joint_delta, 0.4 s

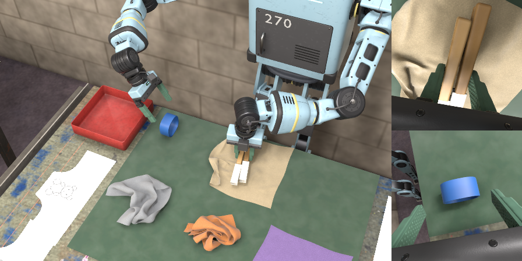R joints 66 64 -66 91 107 -72 -71, 446 -330 959, 0 54 -84, 100 -1 -1, 100. L joints 65 3 -66 73 52 -98 -109, 469 -6 896, -1 0 -100, -21 98 1, 35. Torso joints 513. Base. Camera 1405 322 2158, -58 -31 -75, -44 90 -3

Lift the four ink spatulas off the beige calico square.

L483524528540488476617495 B500500500
